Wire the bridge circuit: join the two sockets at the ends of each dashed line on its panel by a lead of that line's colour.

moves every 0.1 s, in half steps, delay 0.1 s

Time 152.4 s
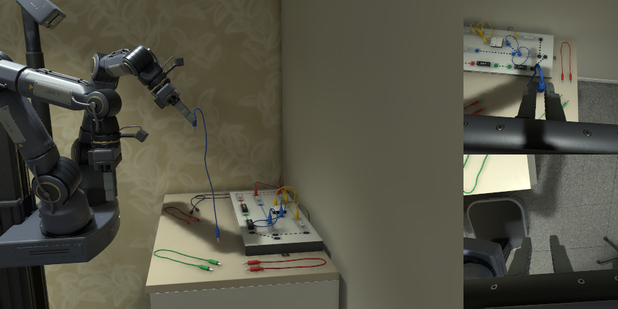C512 R425577517500600500508500400025e351498535 L473539579564577505509500400011e393498642

hold
hold
hold
hold
hold
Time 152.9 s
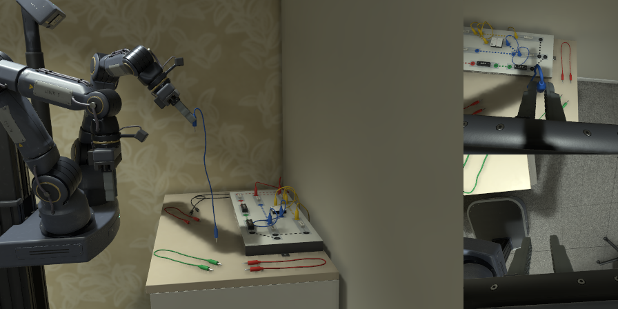C512 R425577517500600500509500400025e351498535 L473539579564577505509500400011e393497642

L485496517
L468494534
L446494556
L434498574
L447504585
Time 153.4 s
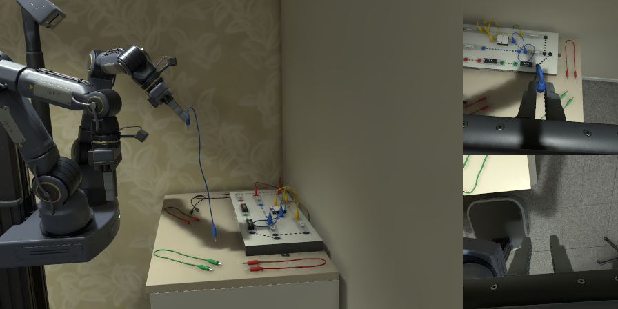C512 R425577517500600500509500400025e351498535 L465538587564577505509499400011e388495650

L474512586
L512524581
L540532579
L563538575
L576540569
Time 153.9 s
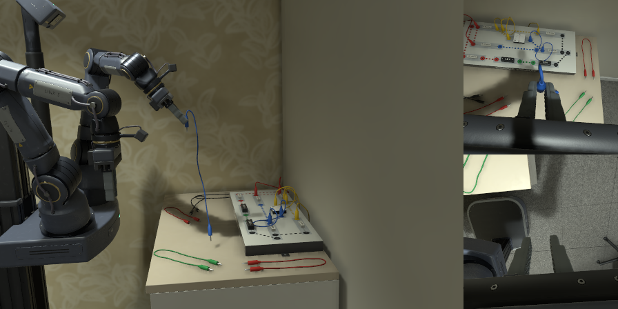C512 R425577517500600500509500400025e351498535 L466544609564577505509499400011e380492667

L579544562
L581548561502500499500
L575548560
L574552563
L571556561
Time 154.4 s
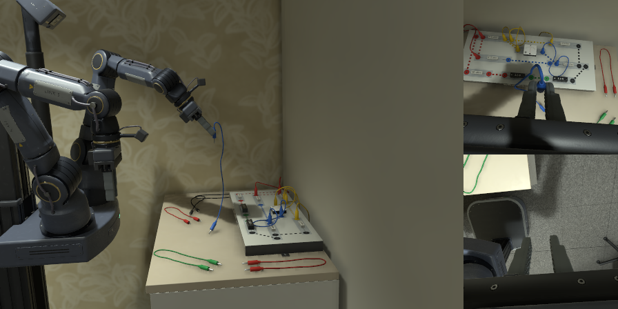C512 R425577517500600500509500400025e351498535 L487557626563577506509500400011e387494668

L569560559
L567564559
L565566560
L561568558
L558570557
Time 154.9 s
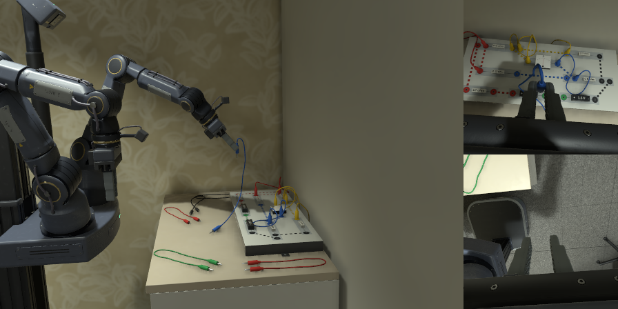C512 R425577517500600500509500400025e351498535 L506574642564577506509500400011e400499668

L554576555
L552580554e561540512
L544584550
L540590548
L533594541
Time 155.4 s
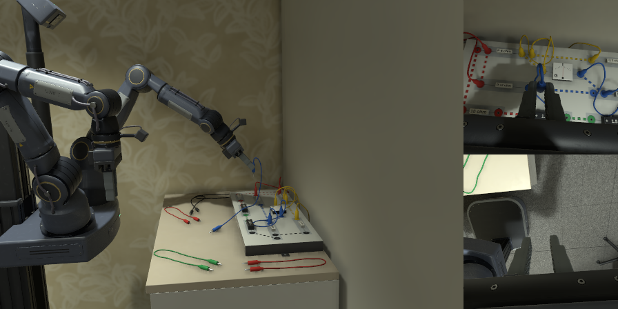C512 R425577517500600500509500400025e351498535 L520596656564577506509500400011e416509670

L525596534
L515588521
L506572508
L498552501
L497532499
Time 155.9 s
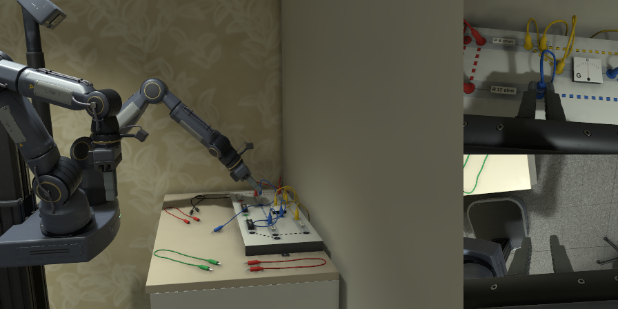C512 R425577517500600500509500400025e351498535 L525619662564577506509500400011e429520666

L498514501
L498504501
hold
hold
hold
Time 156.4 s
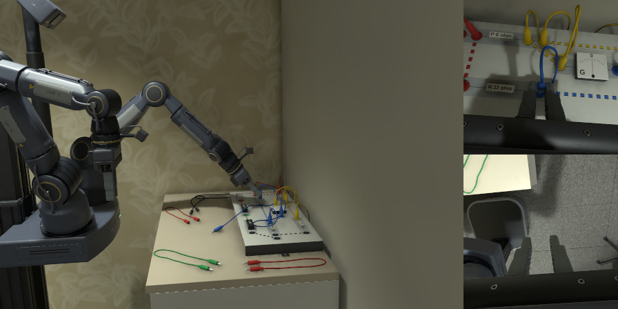C512 R425577517500600500509500400025e351498535 L525622662564577506509500400011e431523663

L497502502
L497504502
L498508501
L498510501
L498510501
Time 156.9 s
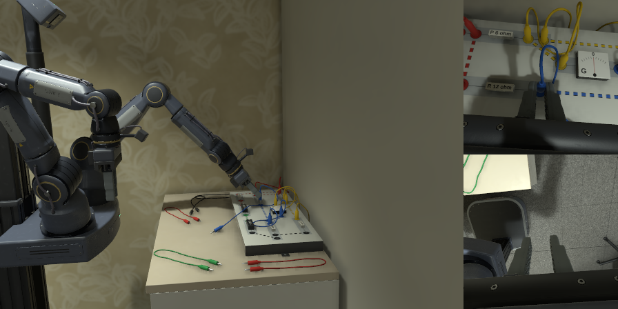C512 R425577517500600500509500400025e351498535 L525624662564577506509500400011e432523663

L497508499
L497510499
L496512501
L496514501
L495516503501500504500
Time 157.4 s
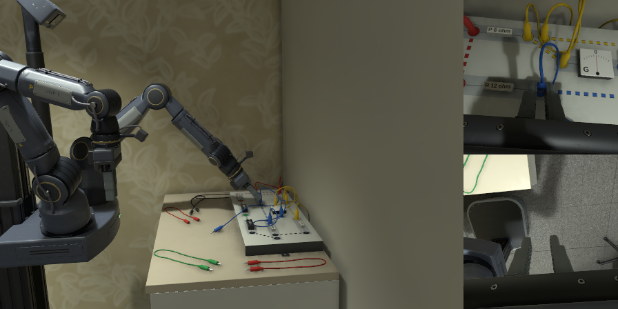C512 R425577517500600500509500400025e351498535 L525626662564576506509500400011e433524660

L493514505
L492516506
L492520506
L493524505501498504500
L492528506502498506500
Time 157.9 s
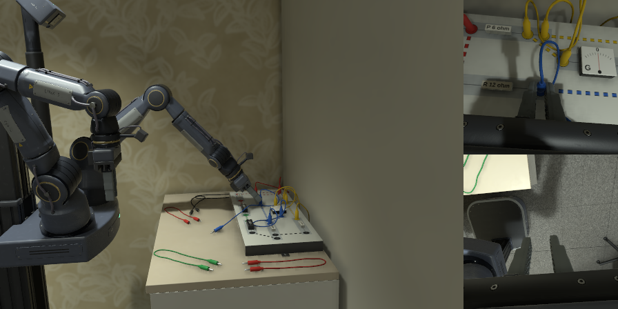C512 R425577517500600500508500400025e351498535 L525628662564576505508500400011e434525659

L490524507502498506500
L490528510
L488530511501498509500
L499500503500500500500
hold
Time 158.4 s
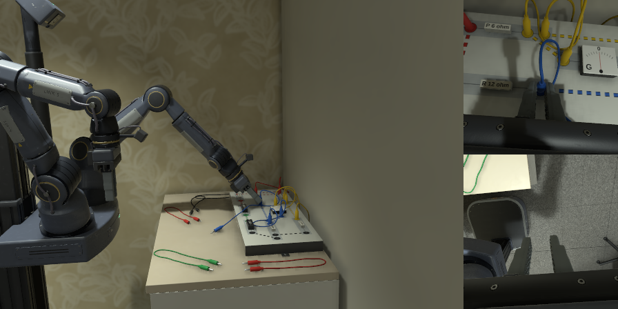C512 R425577516500600500508500400025e351498535 L525629662565576506509500400011e434526658

hold
L499500503
hold
hold
hold
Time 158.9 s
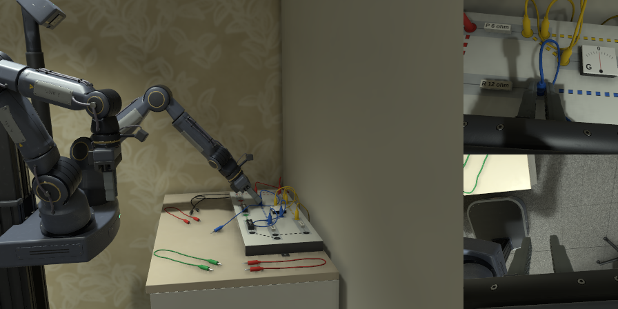C512 R425577517500600500509500400025e351498535 L525629662564576506509500400011e434526658

L499498503
hold
L499496503
hold
hold
L499496503500500500514
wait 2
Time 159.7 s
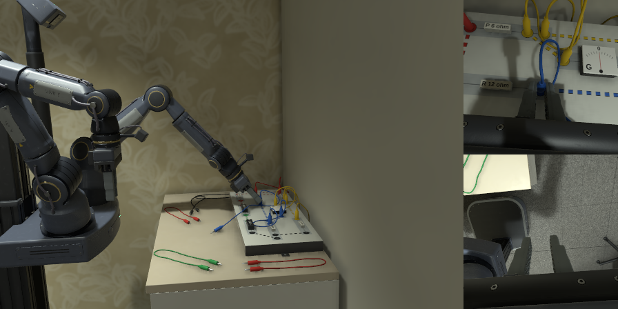C512 R425577517500600500509500400025e351498535 L525629662564577506509500400011e434526659

hold
L496496498500498500500
L488484496498496508500
L477466494498492518500
L466452492498488526500
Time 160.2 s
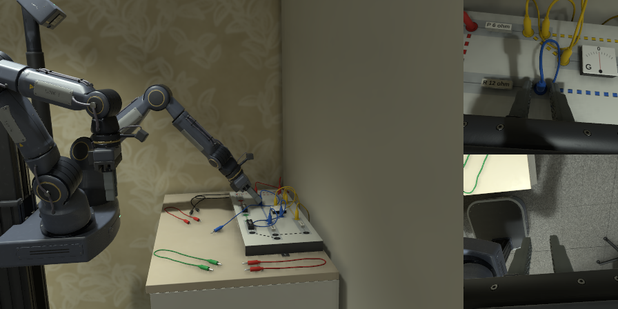C512 R425577517500600500509500400025e351498535 L524627661562578506510500401025e433525662

L455448480495486532500
L451452471494486533500
L449460464492486534500
L449468457490486536500
L450474452490484536500
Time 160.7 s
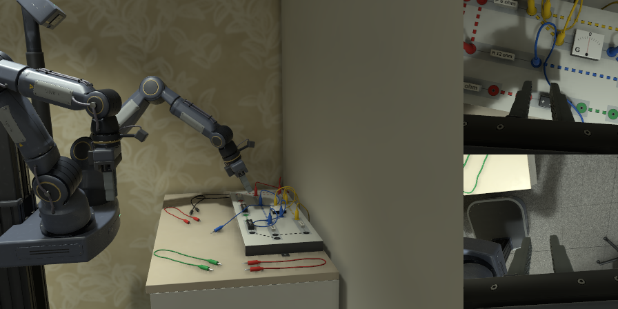C512 R425577517500600500509500400025e351498535 L513615656538592509522500402025e428519672

L452484451492484534500
L451490446489484534500
L454496447486484533500
L456502446486486533500
L460508448488486532500
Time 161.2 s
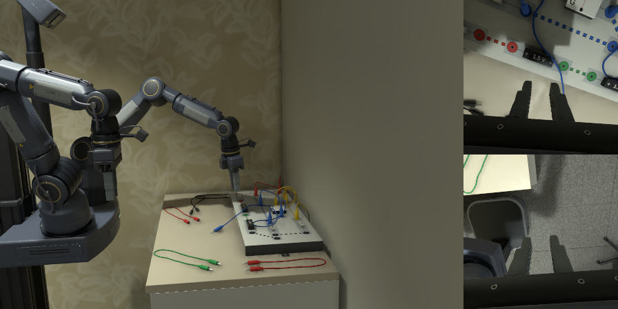C512 R425577517500600500509500400025e351498535 L501611642506600502536500407025e430522668

L460514448485486532500
L462520448485484532500
L465526452483484531500
L468532454483486531500
L473536460481486530500
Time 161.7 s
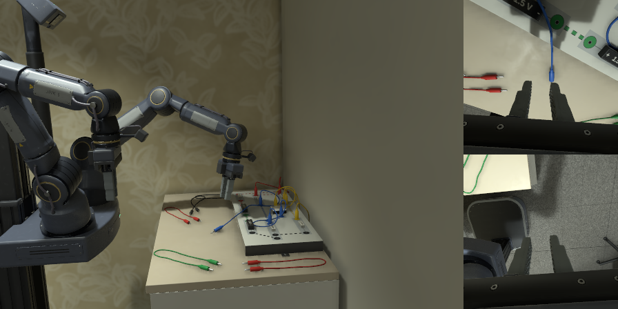C512 R425577517500600500509500400025e351498535 L491616628477597488548500413025e437531664

L476544465481484530500
L481546472480484528500
L488544482484488523500
L493536490485490517500
L497526495489492512500
